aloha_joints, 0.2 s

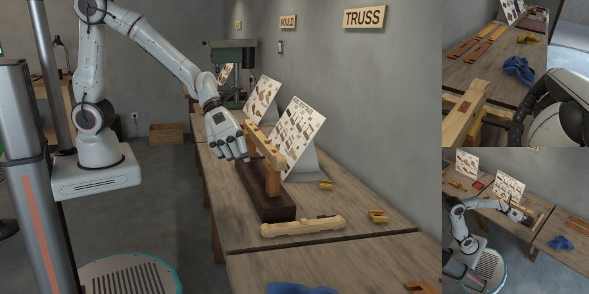R joints 29 4 128 123 -42 -28, 483 -360 191, 39 -15 -91, -32 -95 2, 0, tips 25 52 154, 26 82 156, 9 64 89, -14 61 79, -31 59 72. Torso joints 505. Base. Camera 42 -1164 592, 37 86 -36, 91 -41 -2
[0.500, 0.072, 2.242, 2.152, -0.737, -0.486, 0.00, 0.025, 0.052, 0.154, 0.026, 0.082, 0.156, 0.009, 0.064, 0.089, -0.014, 0.061, 0.079, -0.031, 0.059, 0.072, 0.505, 0.000, 0.000, 0.000]

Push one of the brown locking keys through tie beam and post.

[0.501, 0.073, 2.247, 2.127, -0.728, -0.461, 0.00, 0.026, 0.055, 0.153, 0.026, 0.079, 0.155, 0.009, 0.064, 0.091, -0.014, 0.061, 0.081, -0.030, 0.059, 0.074, 0.505, 0.000, 0.000, 0.000]
